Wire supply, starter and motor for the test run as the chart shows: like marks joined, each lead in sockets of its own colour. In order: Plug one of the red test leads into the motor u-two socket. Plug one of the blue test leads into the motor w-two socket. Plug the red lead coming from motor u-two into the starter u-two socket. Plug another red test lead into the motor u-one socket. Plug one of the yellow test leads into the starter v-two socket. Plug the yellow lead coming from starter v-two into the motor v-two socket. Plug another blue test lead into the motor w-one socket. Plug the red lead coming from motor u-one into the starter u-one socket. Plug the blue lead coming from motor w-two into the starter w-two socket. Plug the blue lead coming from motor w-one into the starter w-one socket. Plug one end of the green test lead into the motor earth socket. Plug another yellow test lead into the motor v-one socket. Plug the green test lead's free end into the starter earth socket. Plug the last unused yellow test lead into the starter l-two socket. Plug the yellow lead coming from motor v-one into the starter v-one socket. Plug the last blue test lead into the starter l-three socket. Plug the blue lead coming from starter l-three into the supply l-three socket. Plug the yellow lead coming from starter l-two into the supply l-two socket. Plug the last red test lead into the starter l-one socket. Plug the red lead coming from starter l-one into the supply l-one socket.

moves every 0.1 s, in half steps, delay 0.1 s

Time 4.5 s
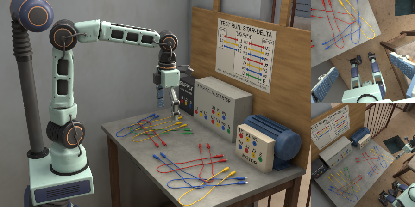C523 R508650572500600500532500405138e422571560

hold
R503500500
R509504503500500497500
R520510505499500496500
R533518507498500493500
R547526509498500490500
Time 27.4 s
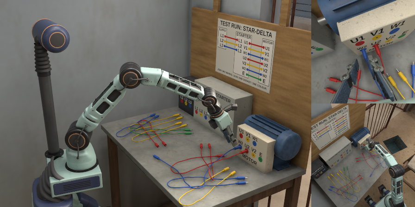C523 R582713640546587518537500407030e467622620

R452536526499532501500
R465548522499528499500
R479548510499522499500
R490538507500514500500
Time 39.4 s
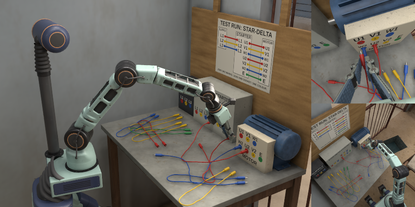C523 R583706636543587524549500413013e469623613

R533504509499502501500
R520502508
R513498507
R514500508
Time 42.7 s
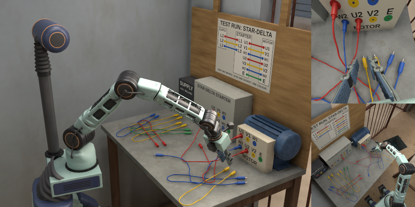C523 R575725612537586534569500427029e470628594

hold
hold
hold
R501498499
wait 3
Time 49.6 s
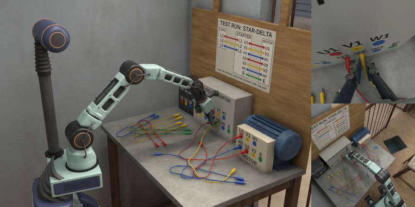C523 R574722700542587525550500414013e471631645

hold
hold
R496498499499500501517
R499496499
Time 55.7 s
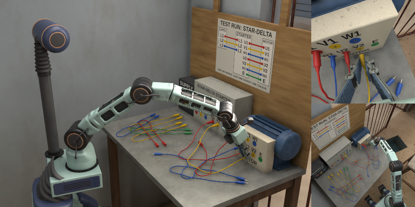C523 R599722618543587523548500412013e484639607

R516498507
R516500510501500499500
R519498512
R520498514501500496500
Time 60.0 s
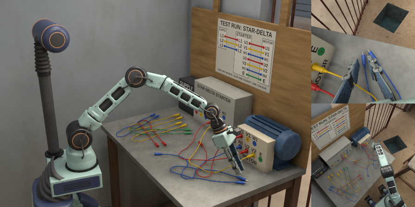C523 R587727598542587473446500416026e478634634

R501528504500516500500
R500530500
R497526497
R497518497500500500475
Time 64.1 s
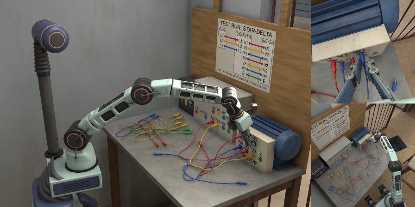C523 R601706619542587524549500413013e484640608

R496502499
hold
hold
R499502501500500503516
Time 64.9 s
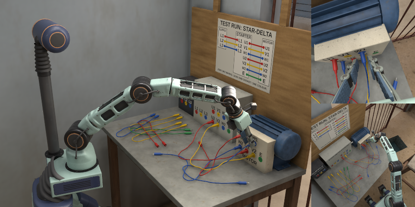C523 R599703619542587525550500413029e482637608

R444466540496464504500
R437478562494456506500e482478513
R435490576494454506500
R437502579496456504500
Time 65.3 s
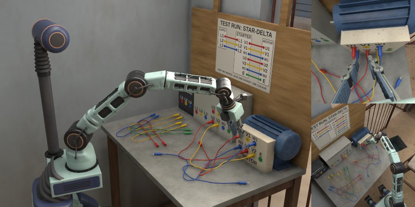C523 R586698631531589532573499432029e477631610

R436508577497458503500
R436514580499460504500
R438518582500460503500
R440524579500458500500
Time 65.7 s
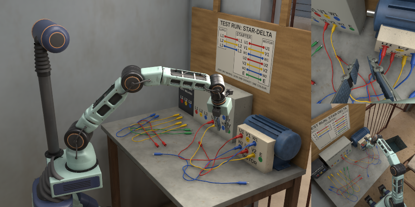C523 R574700646520590538589500454029e474628612

R442530574500458500500
R443540576503456500500
R449546570504458501500
R454552559504456501500
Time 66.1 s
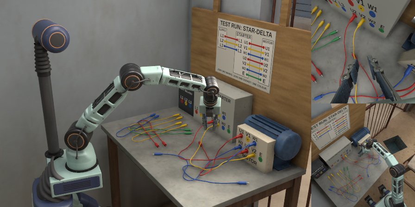C523 R562708663507590543599499485029e472626614

R461554549506456500500
R476548530506466500500
R489536514504478501500
R494520506504488501500
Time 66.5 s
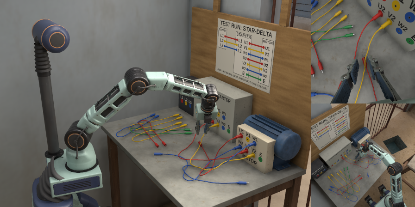C523 R555719672493588546599500515029e479633615

R499506501
R500500500500500500500
hold
R504500499
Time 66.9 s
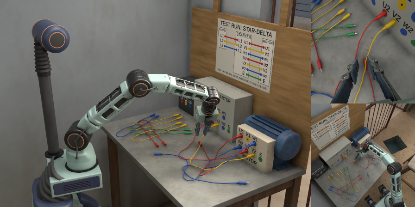C523 R554720672492588547599500516029e480634614

R530504490
R555510481500498500500
R558516481
R545520485503500500500
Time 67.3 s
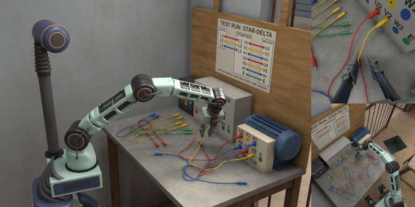C523 R562722670492588546598500517029e484639615

R524534493
R508548497
R501538501
R496518501
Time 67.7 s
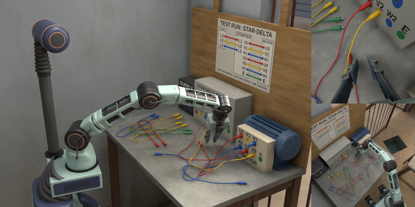C523 R566730668491587548598501517029e490647615

R479502505
R458498512
R448498513
R449502512
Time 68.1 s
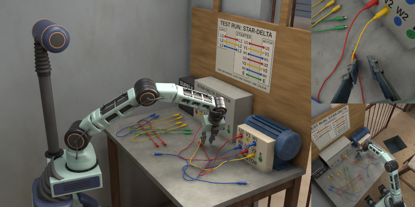C523 R559731670492587548599500517029e485641613

R468510508
R489518503
R500520500
R500516500
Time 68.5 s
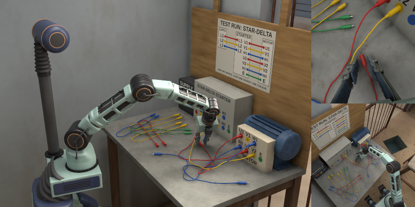C523 R555734671492588548599500517029e484639613

R500508500
R500504500
hold
R500500500500500500472
hold
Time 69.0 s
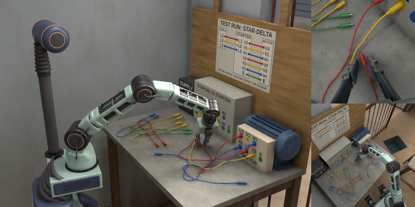C523 R555735671492587548599500517029e484639613

hold
hold
hold
hold
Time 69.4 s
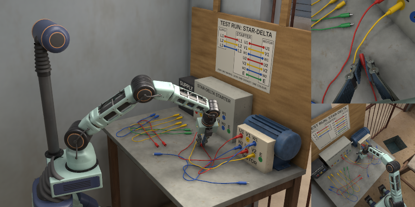C523 R555735671492587548599500517013e484639613

hold
hold
R504492484
R508480472500502500500
R510454476497514500500
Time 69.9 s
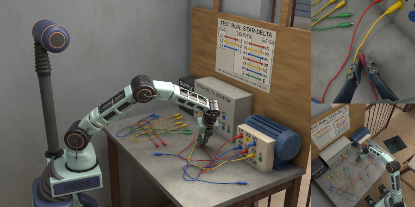C523 R555734669492588548599500517013e484639612

R508434497494530500500
R505426524492542500500
R501434545493546502500
R502440561494552500500
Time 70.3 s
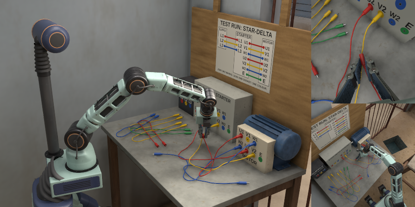C523 R557720671503589545600500492013e477631614

R501448568496554501500
R500458572499554501500
R500464575500554500500
R501472576503556497500
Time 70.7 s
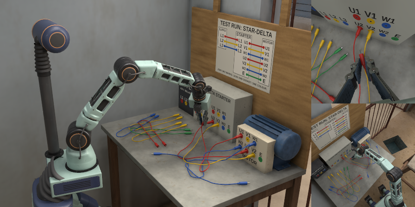C523 R557708687522590537586500450013e465621628

R501480576504556496500
R504488571504554496500
R505496561506550494500
R508502544506538494500
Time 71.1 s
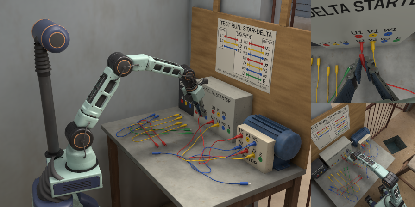C523 R558705703538588528560500420013e458620642

R507504530504526496500
R506504514501514499500
R503502506
hold
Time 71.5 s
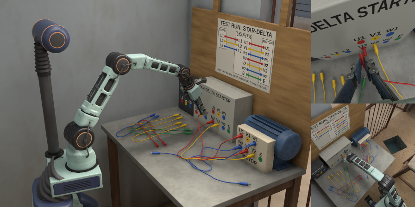C523 R560706707543587525549500413013e457621647

hold
hold
hold
hold
R517502503500506500500
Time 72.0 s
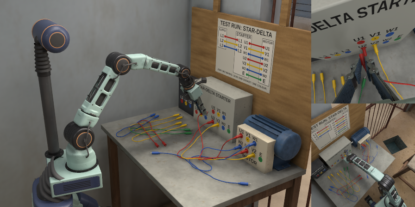C523 R560706707543587525549500413013e457621647

R533502504500510500500
R531504508
R520500508
R513498507
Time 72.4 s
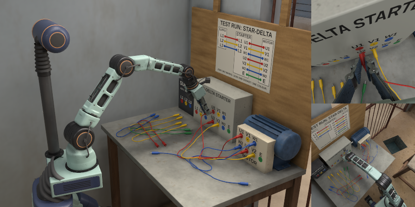C523 R565706708544587523545500411013e460625649

R514500508
R517500508
R521498512501502496500
R523498511
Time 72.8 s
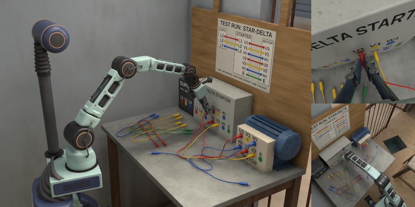C523 R567706709543587522545500411013e462627651

R524496512503500494500
R523496511
R517498508
R507500501
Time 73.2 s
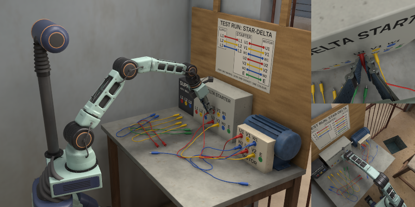C523 R569706710544587522545500411013e464629652

R497502497501500499500
R497502497
R497502497
R497502497
hold
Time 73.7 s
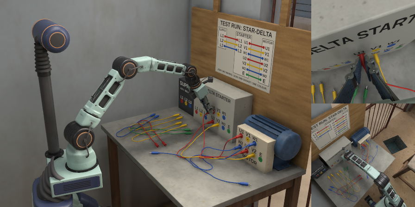C523 R569706710545586523545500411013e463628651

R497502497499502501516
R499502499
R500496500
R493482496
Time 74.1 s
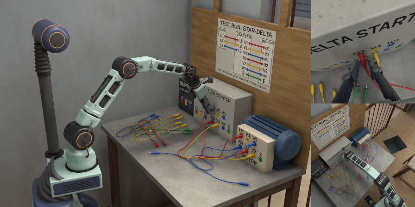C523 R568706710544587522545500411029e463628651

R480466489499496501500
R466456478496474507500
R453454465492452511500
R444460454489438514500
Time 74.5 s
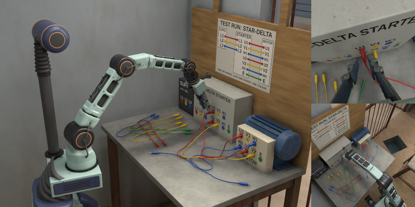C523 R563699706539589525556500417029e461624647

R433468451486432514500
R430480446485430513500
R427488440485428510500
R424496437486428509500
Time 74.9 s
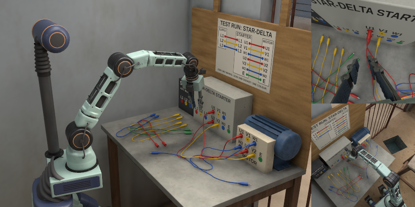C523 R549693695516594529589499454029e460620636

R424502437487430504500
R426510439492430503500
R426516436493430502500
R426522436496430501500
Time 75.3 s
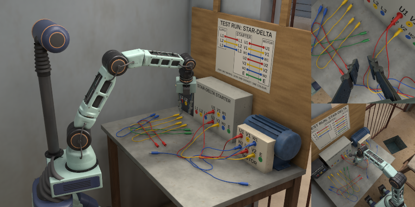C523 R530695680498597525599499511029e453614626

R426526439500428503500
R430532440504430504500
R431540442506430506500e484490485
R436544446507430507500
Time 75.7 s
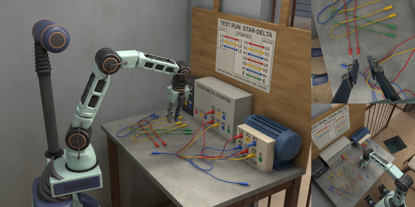C523 R515702667484596523580499559029e447611620

R438550449509428511500
R446556453510428515500
R453562460509430517500
R463562469505434518500
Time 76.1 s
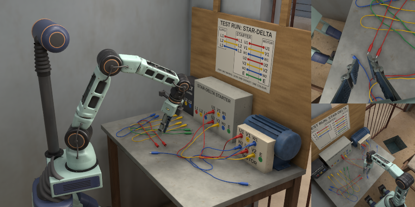C523 R504712658467593517544500590029e450612618

R471556475505440518500
R483544486503454514500
R491532492500470508500
R497516497499486504500
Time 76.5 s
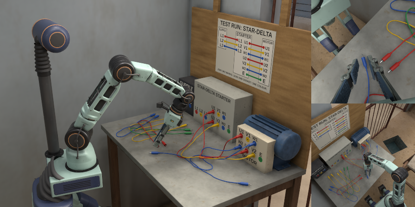C523 R498724653451587502504500600029e464620619

hold
R501500501500500500500
hold
R500504500
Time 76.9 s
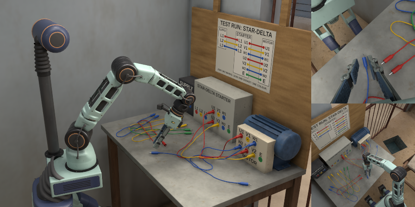C523 R498724653450587501502500600029e465620619

R503520503
R506536506500500497500
R504540504
R501534501
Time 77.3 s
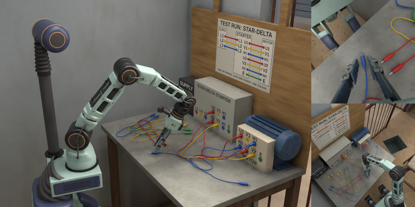C523 R499731654451587501502500600029e468623619

R501526499
R500518500500500500471
R500508500
hold
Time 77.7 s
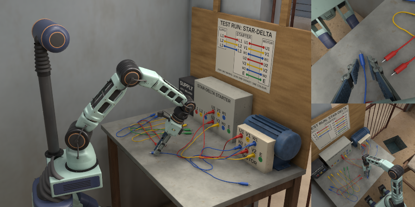C523 R499735654451587501502500600018e470624619

hold
hold
hold
R500498500
R499480499
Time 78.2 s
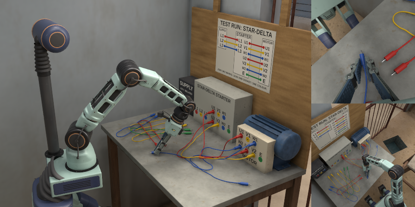C523 R499735654451587501502500600013e470624619

R500460500501504499500
R509444503498522493500
R520438508497544489500
R534438516496558485500
